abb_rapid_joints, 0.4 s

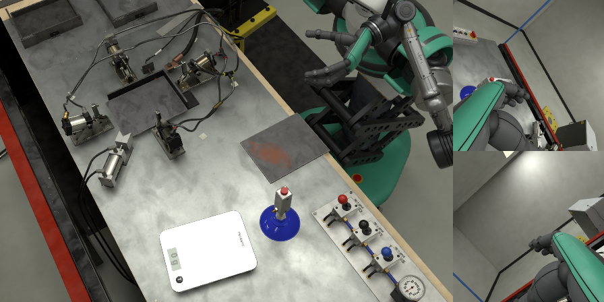R joints 96 37 -19 126 46 -85 112, 504 -107 438, 55 83 -12, 83 -52 20, 96, tips 15 -12 123, 21 106 124, 4 106 125, -13 107 122, -28 104 102. L joints 116 59 -38 133 61 -101 154, 476 173 385, 79 -60 -13, -56 -79 25, 91, tips 15 6 124, 21 -99 126, 4 -100 125, -13 -101 122, -28 -100 104. Torso joints 117. Camera 1019 755 1200, -26 -48 -84, -86 52 -3
T_ROB_R: MoveAbsJ [96.4,37.4,-18.9,125.6,46.1,-85.4,112.0], vmax, fine, tool0;
T_ROB_R: g_MoveTo 96.0;
T_ROB_R: Set_thumb [14.9,-12.0,123.1];
T_ROB_R: Set_index [21.1,105.6,124.2];
T_ROB_R: Set_middle [3.9,106.3,125.3];
T_ROB_R: Set_ring [-12.6,106.7,121.6];
T_ROB_R: Set_little [-28.1,104.4,102.2];
T_ROB_L: MoveAbsJ [116.4,58.9,-38.5,133.1,61.4,-101.0,153.7], vmax, fine, tool0;
T_ROB_L: g_MoveTo 90.9;
T_ROB_L: Set_thumb [15.2,6.2,124.2];
T_ROB_L: Set_index [21.0,-99.0,125.5];
T_ROB_L: Set_middle [4.0,-100.3,125.3];
T_ROB_L: Set_ring [-12.5,-100.5,121.6];
T_ROB_L: Set_little [-28.1,-99.9,104.5];
Set_torso [117.3];

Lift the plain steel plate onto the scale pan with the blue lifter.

T_ROB_L: MoveAbsJ [115.0,60.2,-43.9,131.4,58.2,-108.2,151.1], vmax, fine, tool0;
T_ROB_L: g_MoveTo 71.7;
T_ROB_L: Set_thumb [15.3,-2.7,124.4];
T_ROB_L: Set_index [21.0,-91.9,125.7];
T_ROB_L: Set_middle [4.0,-91.1,125.3];
T_ROB_L: Set_ring [-12.5,-90.9,121.6];
T_ROB_L: Set_little [-27.1,-92.6,107.8];
